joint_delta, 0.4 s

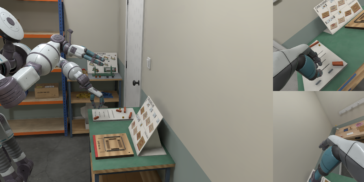R joints 104 54 -60 129 -147 102 -36, 701 -213 1435, 83 35 -43, 40 -92 2, 119, tips 21 -14 152, 30 130 154, 6 130 155. L joints 65 80 -72 121 40 -49 59, 586 395 912, 0 -1 -100, -100 -1 0, 13, tips 21 -41 153, 34 -75 155, 10 -74 154. Torso joints 521. Base. Camera 956 -1736 1729, -2 95 -30, 100 3 3

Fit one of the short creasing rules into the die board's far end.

R500500500499500501500500t500500500 L461543500501445490613499t500500500i499500500m500501500 B500500500
